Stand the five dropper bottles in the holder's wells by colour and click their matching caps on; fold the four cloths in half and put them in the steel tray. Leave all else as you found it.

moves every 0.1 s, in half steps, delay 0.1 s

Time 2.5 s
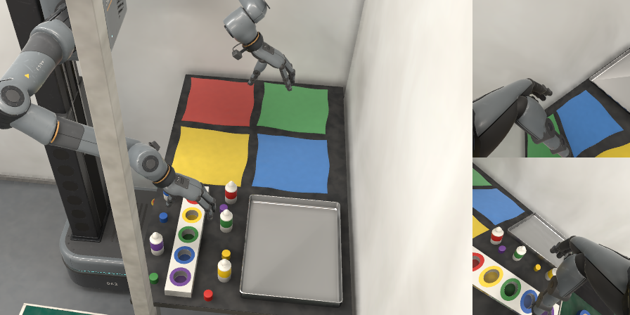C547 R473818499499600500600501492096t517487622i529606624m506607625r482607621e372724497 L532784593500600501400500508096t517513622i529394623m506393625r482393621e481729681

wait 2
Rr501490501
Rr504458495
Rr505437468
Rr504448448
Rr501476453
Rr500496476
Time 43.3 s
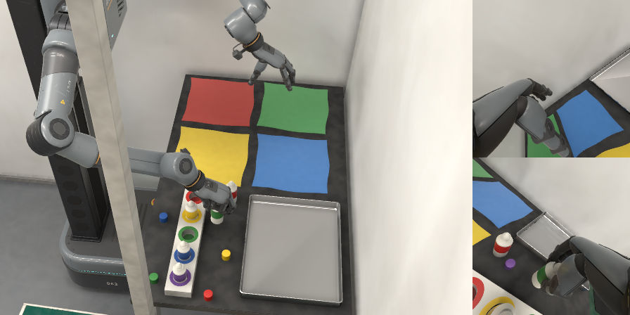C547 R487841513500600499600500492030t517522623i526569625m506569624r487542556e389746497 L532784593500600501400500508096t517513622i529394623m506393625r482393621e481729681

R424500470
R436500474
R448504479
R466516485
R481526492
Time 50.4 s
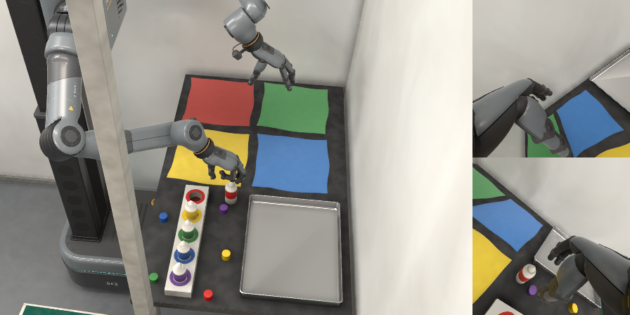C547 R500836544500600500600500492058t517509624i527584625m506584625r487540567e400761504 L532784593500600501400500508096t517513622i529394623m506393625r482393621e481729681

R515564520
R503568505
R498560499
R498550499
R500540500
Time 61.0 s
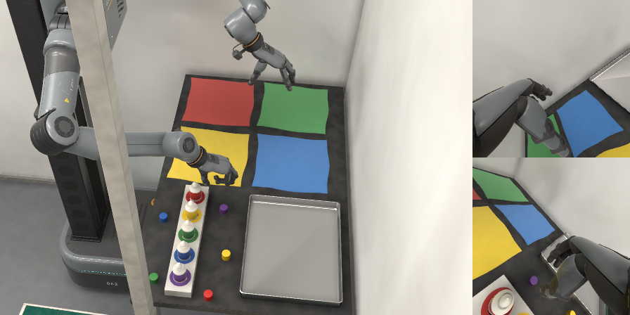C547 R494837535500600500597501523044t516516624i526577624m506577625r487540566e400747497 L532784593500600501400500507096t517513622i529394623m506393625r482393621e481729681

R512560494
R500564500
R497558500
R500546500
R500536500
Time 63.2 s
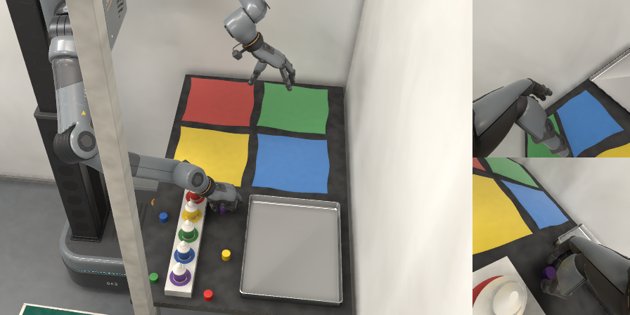C547 R496865535500600500596500527034t517522623i526573625m506573625r487540567e403766507 L532784593500600501400500508096t517513622i529394623m506393625r482393621e481729681

Rt500501501i500496500m500497500
Rt500504501i500495500m500494500
Rt500505500i499494500
Rt500506500i499494500m500494500
Rt500505500i499494500m500494500
Rt500504500i499494500m500494500
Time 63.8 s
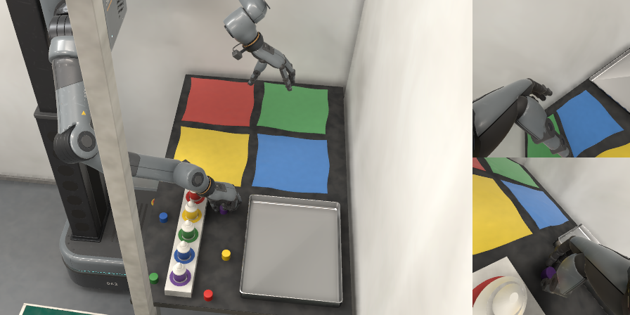C547 R496865535500600500596500526022t517527624i525566625m506566625r487540567e403766507 L532784593500600501400500508096t517513622i529394623m506393625r482393621e481729681

Rt500501499i500498499m500499499
Rt501511497i500495498m500496498r500500498
Rt502522493i499491497m500491496r500500497
Rt503528490i499487496m500488495
Ri499486495r500500497
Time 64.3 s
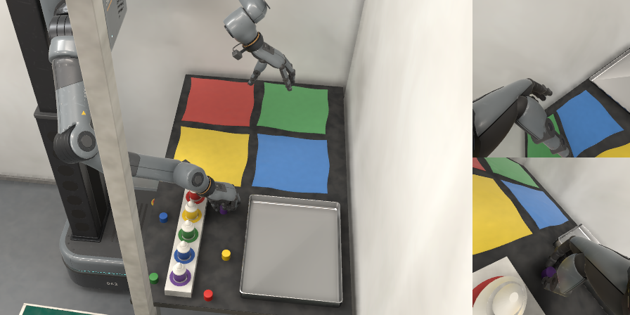C547 R496865535500600500596500526017t517530623i525563625m506563624r487540565e403766507 L532784593500600501400500508096t517513622i529394623m506393625r482393621e481729681

Ri499485495m500487494r500500497
Rr500500497
Rr500500497
hold
Rt502525491r500500497
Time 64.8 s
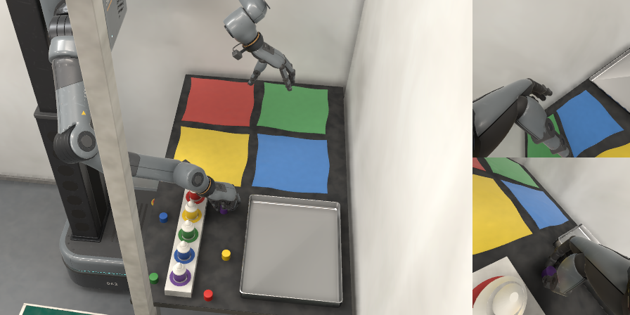C547 R496865535500600500596500526016t517531623i525563625m506563624r487540560e403766507 L532784593500600501400500508096t517513622i529394623m506393625r482393621e481729681

R499490502
R499480502
R498466499r500501499
R498454499e500462477
R500438500500498500500
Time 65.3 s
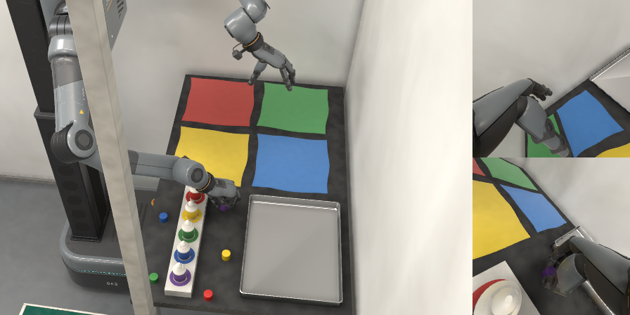C547 R496858535500600500596500526016t517531623i525563625m506563624r487541558e402761504 L532784593500600501400500508096t517513622i529394623m506393625r482393621e481729681

R500426500r500501499
R499416502
R497414498
R489426478500504500500
R480442458500508500500
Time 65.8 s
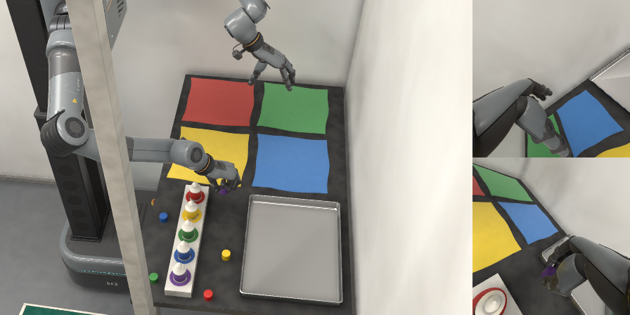C547 R495836533500600500597500526016t517531623i525563625m506563624r487542557e400744496 L532784593500600501400500508096t517513622i529394623m506393625r482393621e481729681

R470470438502510501500
R467492423502510501500
R465502416500512500500
R464502417500512500500
R461502418500512500500
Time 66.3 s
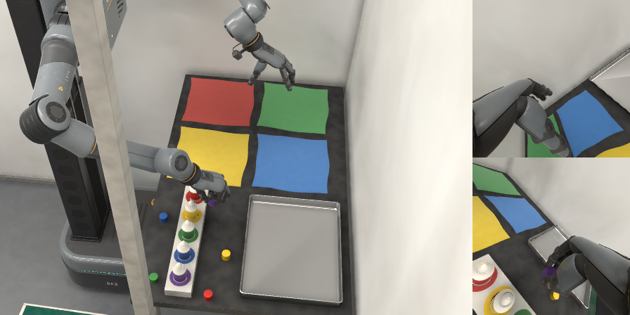C547 R486833513500600500599500515016t517531623i525563625m506563624r487542557e392731494 L532784593500600501400500508096t517513622i529394623m506393625r482393621e481729681

R464500417500512500500
R464500417500514500500
R464500417500514500500
R464502417500512500500
R465500419500512500500
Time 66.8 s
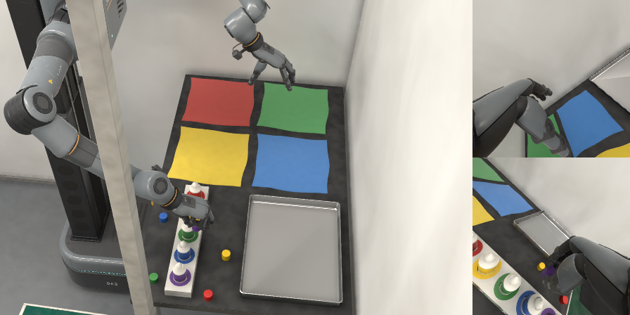C547 R475833490500600501600500503016t517531623i525563625m506563624r487542557e386725494 L532784593500600501400500508096t517513622i529394623m506393625r482393621e481729681

R466500424500512500500
R469502429500510500500
R473504438498510499500
R477506451497510500500
R485516470
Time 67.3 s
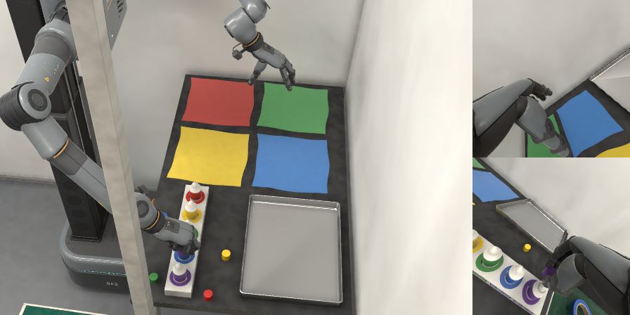C547 R467833472501600500600499493016t517531623i525563625m506563624r487542557e383724494 L532784593500600501400500508096t517513622i529394623m506393625r482393621e481729681

R494526485
R501524496500500500500
R500518500
hold
hold
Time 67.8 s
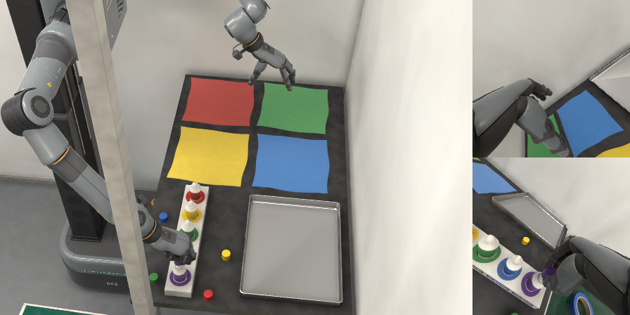C547 R466839470500600500600500493016t517531623i525563625m506563624r487542557e384728494 L532784593500600501400500508096t517513622i529394623m506393625r482393621e481729681

hold
hold
R502500501
R502504501
R500508500
R500510500
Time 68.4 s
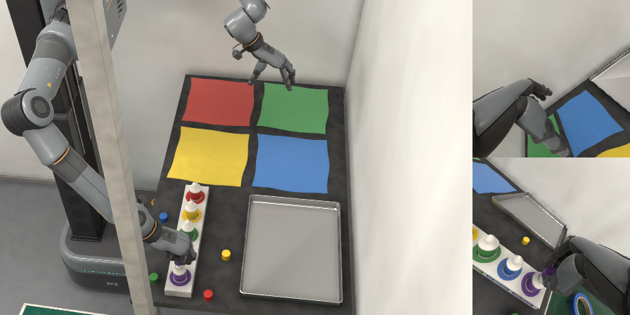C547 R466839470500600500600500493016t517531623i525563625m506563624r487542557e384729494 L532784593500600501400500508096t517513622i529394623m506393625r482393621e481729681

R500510500
R500510500
R500510500
R499510502
R500508500
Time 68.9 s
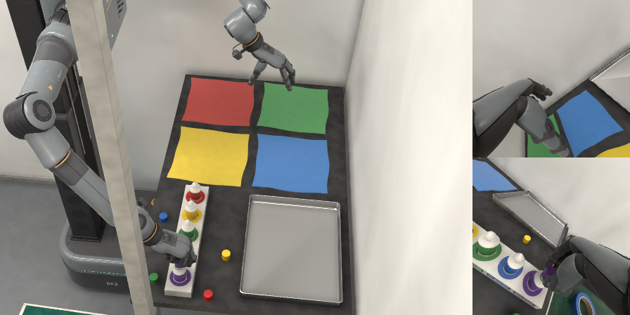C547 R466842470500600500600500493016t517531623i525563625m506563624r487542557e385731494 L532784593500600501400500508096t517513622i529394623m506393625r482393621e481729681

R500508500
R500506500
R500506500
R500504500
R497506500
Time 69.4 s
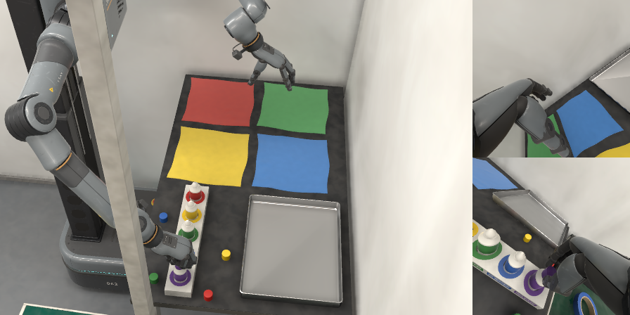C547 R467844470500600500600500493016t517531623i525563625m506563624r487542557e385733495 L532784593500600501400500508096t517513622i529394623m506393625r482393621e481729681

R498508499
R500510500
R499510502
R500500500
hold
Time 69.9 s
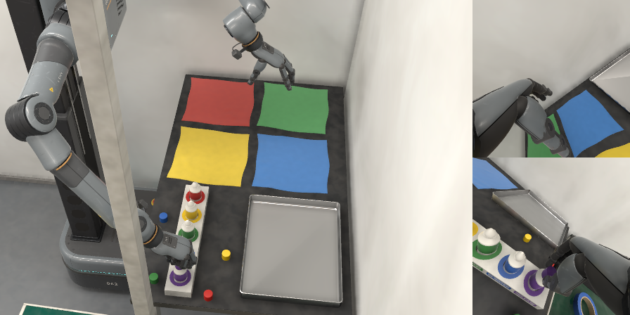C547 R466844470501600500600499493016t517531623i525563625m506563624r487542557e385733495 L531784593500600501400500508096t517513622i529394623m506393625r482393621e481729681

hold
hold
R497502500
hold
R500504500
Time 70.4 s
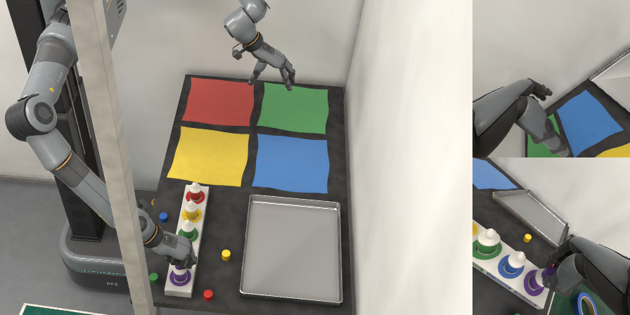C547 R466844470500600500600500493016t517531623i525563625m506563624r487542557e385733495 L532784593500600501400500508096t517513622i529394623m506393625r482393621e481729681

R499510502
R497514500
R497518500
R497520500
R497520500
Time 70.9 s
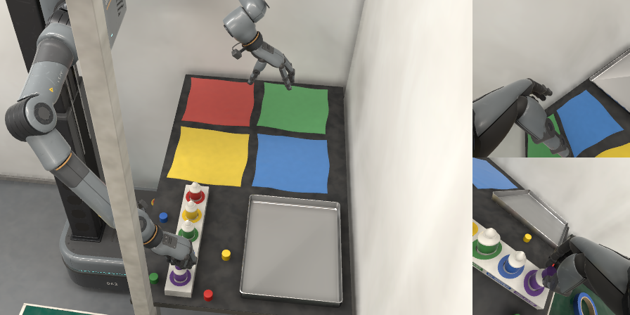C547 R467844470501600499600499493016t517530623i525563624m506563624r487542557e385734495 L531784594500600500400500508096t517513622i529394623m506393625r482393621e481729681

R498522499
hold
R496524499
hold
hold
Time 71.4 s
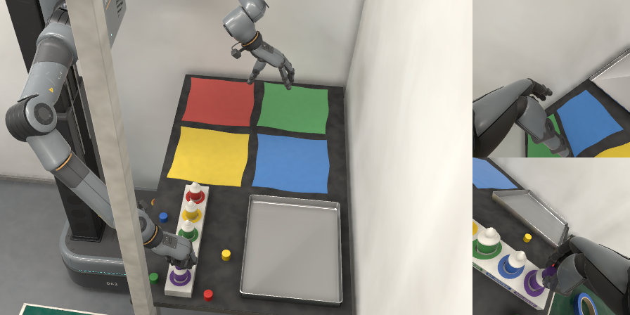C547 R467845470501600499600499493016t516530623i525562624m506562624r487542557e386735495 L531784594500600500400500508096t517513622i529394623m506393625r482393621e481729681

hold
R496524499
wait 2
R500510497502500501500
R498512499
R497512500
R494506501
R497502500
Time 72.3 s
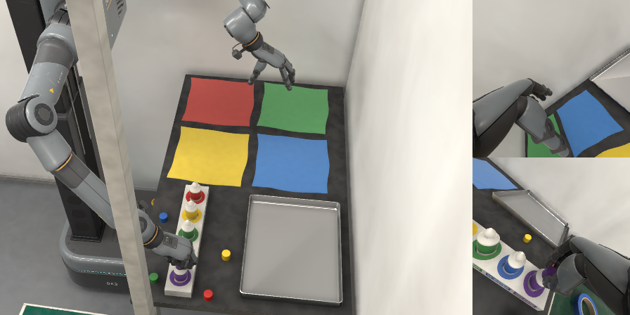C547 R467844470501600500600499493016t516530623i525562624m506563624r487542557e385734495 L532784593500600501400500508096t517513622i529394623m506393625r482393621e481729681

R500500500
R499498502
R497496500
hold
hold
